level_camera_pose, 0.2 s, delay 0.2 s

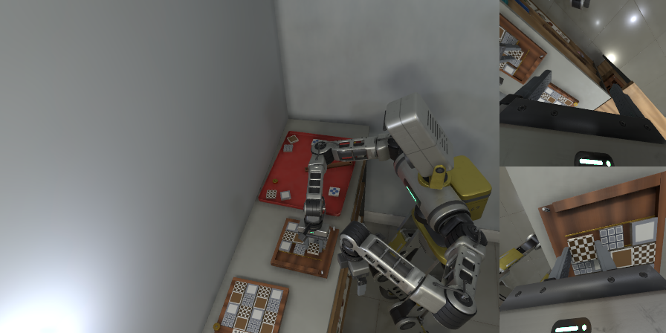R 21 1404 906, -6 99 -16, -94 0 35, 44. L 126 1169 644, 0 100 0, 19 0 -98, 110. Base. Camera 1466, -12 71 70, 99 16 0
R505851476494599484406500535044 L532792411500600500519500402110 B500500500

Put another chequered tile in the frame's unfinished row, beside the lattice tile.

R505856476492597478406500535035
